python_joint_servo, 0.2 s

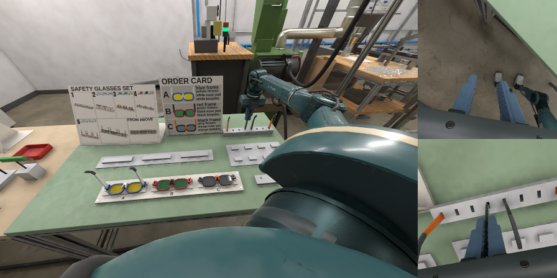R joints 60 71 -53 59 -101 90 20, 445 -613 112, 2 1 -100, -57 -82 -2, 5. L joints 94 62 -100 100 -89 83 -147, 461 324 131, 0 0 -100, -9 -100 0, 32. Torso joints 470. Base. Head -40 42. Camera 94 -54 524, 57 -47 -67, -64 -77 0
right.servo_j([1.039, 1.240, -0.932, 1.032, -1.766, 1.578, 0.340])
right.gripper.move(0.005)
left.servo_j([1.641, 1.081, -1.742, 1.748, -1.556, 1.452, -2.566])
left.gripper.move(0.032)
torso.move(0.470)
base.move(0.000, 0.000, 0.000)
head.move(-0.691, 0.734)

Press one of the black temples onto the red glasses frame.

right.servo_j([1.000, 1.346, -0.915, 1.214, -1.703, 1.599, 0.430])
right.gripper.move(0.000)
left.servo_j([1.642, 1.083, -1.742, 1.752, -1.557, 1.452, -2.564])
